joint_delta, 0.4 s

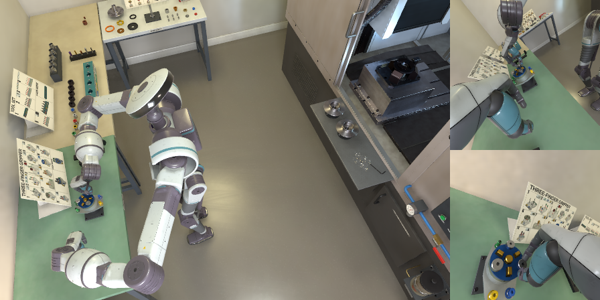R joints 72 30 -87 122 33 -108 111, 533 -7 154, 0 2 -100, 89 -45 -1, 8, tips 21 36 153, 24 74 154, 9 54 83. L joints 110 70 -122 106 126 -51 -70, 542 327 194, 1 0 -100, -6 100 0, 19, tips 22 -31 153, 23 -85 155, 9 -55 93. Torso joints 570. Base. Camera -76 993 1805, -11 -52 -84, -96 28 -5

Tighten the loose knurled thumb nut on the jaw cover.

R540459465462583431676492t502513497i502488496m500501496 L500500500500500500500500t500500500i500500500m500500500 B500500500
